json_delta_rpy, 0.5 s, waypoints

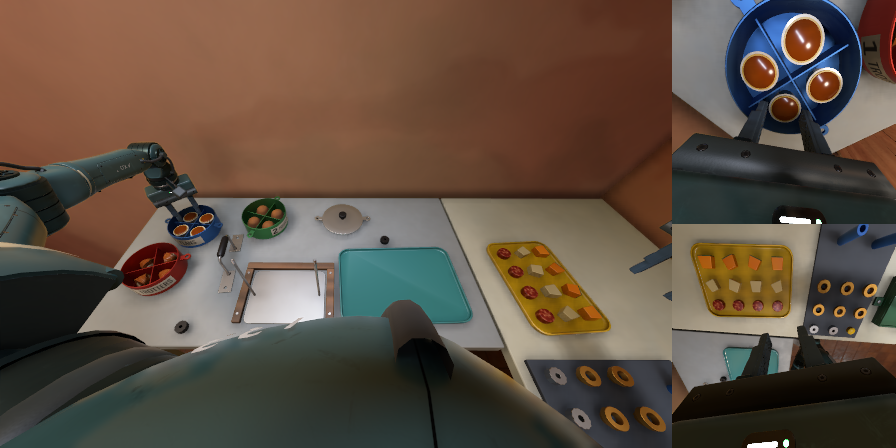R 406 -432 236, 0 0 -100, -84 -55 0, 37. L 457 607 47, 0 0 -100, -81 59 0, 45. Base. Head 16 49. Camera 105 21 563, 63 18 -75, 27 -96 0

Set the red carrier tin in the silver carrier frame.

{"right": {"position": {"x": -0.1, "y": 0.1, "z": 0.0}}, "left": {"position": {"x": 7.1, "y": -31.0, "z": 66.4}, "rotation": {"roll": 0.0, "pitch": -0.2, "yaw": -8.2}}, "base": {"forward": 0.0, "left": 0.1, "turn_left": 0.0}}
